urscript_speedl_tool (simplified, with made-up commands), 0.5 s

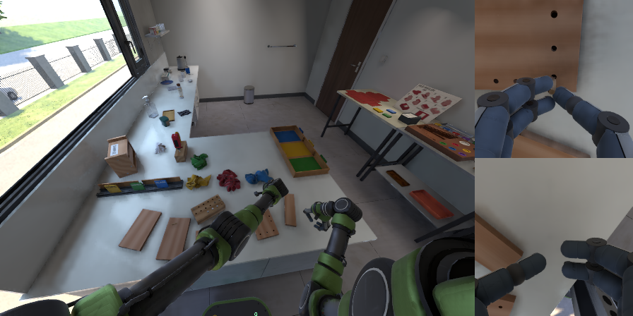R 391 806 360, 1 100 -3, 66 -3 -75, 14, tips 0 -16 130, 12 15 130, -12 14 130. L 166 826 485, -3 100 -6, -16 5 99, 0, tips 0 8 146, 12 -10 147, -12 -5 146. Base. Head -6 43. Camera 1710, 0 69 73, 100 0 0

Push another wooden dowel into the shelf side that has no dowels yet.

right: speedl(in_tool([0.000, 0.000, 0.000, 0.00, 0.00, 0.00]), a=5)
right: rq_move(227)
right: set_thumb([0.000, 0.000, 0.000])
right: set_index([0.000, 0.000, 0.000])
right: set_middle([0.000, 0.000, 0.000])
left: speedl(in_tool([-0.001, 0.000, 0.003, 0.00, 0.00, 0.00]), a=5)
left: rq_move(255)
left: set_thumb([0.000, 0.000, 0.000])
left: set_index([0.000, 0.000, 0.000])
left: set_middle([0.000, 0.000, 0.000])
set_base([0.000, 0.000, 0.000])
set_head([0.00, 0.00])
